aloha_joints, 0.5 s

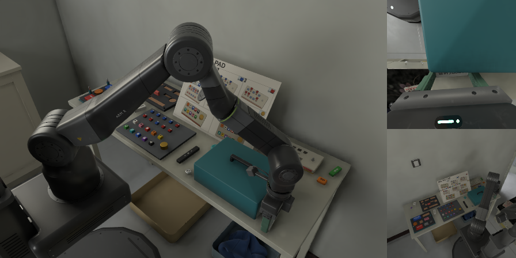R joints 49 62 68 0 49 -145, 406 -495 18, 0 0 -100, 99 11 0, 79. Torso joints 450. Base. Camera -116 -669 759, 57 54 -62, 68 -73 -1
[0.851, 1.086, 1.193, -0.002, 0.860, -2.535, 0.72, 0.450, 0.000, 0.000, 0.000]

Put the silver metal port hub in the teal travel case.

[0.850, 1.007, 1.199, -0.002, 0.933, -2.534, 0.63, 0.450, 0.000, 0.000, 0.000]
